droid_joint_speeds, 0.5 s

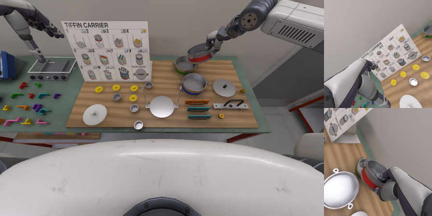R joints 103 56 -102 102 81 -58 19, 594 -243 192, -1 -13 -99, 87 48 -7, 0, tips 15 43 123, 23 53 125, 6 56 124, -10 43 56, -22 42 51. L joints 89 80 -52 125 85 -94 43, 434 342 345, 0 0 -100, -100 -1 0, 96, tips 15 12 123, 21 -106 124, 4 -106 125, -13 -107 122, -28 -104 102. Torso joints 711. Base. Head 0 63. Camera 113 0 552, 45 0 -89, 0 -100 0

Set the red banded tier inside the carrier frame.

[-0.08, -0.09, 0.19, -0.15, 0.63, -0.12, -0.86, 1.00, 0.003, -0.001, 0.004, 0.000, 0.000, 0.000, 0.000, 0.000, 0.000, 0.000, 0.000, 0.000, 0.000, 0.000, 0.000, 0.00, 0.00, 0.00, 0.00, 0.00, 0.00, 0.00, 0.00, 0.000, 0.000, 0.000, 0.000, 0.000, 0.000, 0.000, 0.000, 0.000, 0.000, 0.000, 0.000, 0.000, 0.000, 0.000, 0.000, 0.000, 0.000, 0.000, 0.00, 0.00]
